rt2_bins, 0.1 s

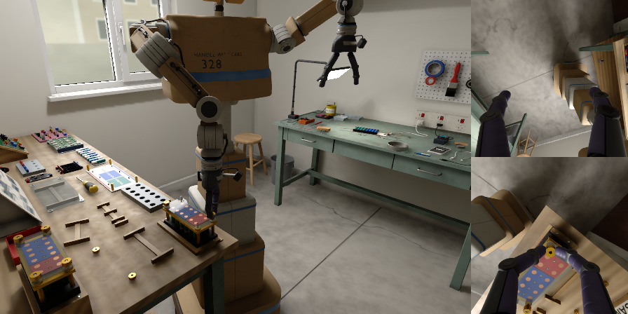R 439 -192 898, 0 0 -100, 82 -57 0, 12, tips 0 -13 146, 0 16 146. L 362 305 1242, 0 0 -100, 0 -100 0, 126, tips 0 75 146, 0 -74 147. Base. Camera 1157 -440 1371, -85 38 -36, 41 91 0

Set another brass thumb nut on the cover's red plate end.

0 128 128 128 128 128 128 255 128 128 128 128 128 128 128 128 128 128 128 128 0 128 128 128 128 128 128 128 128 128
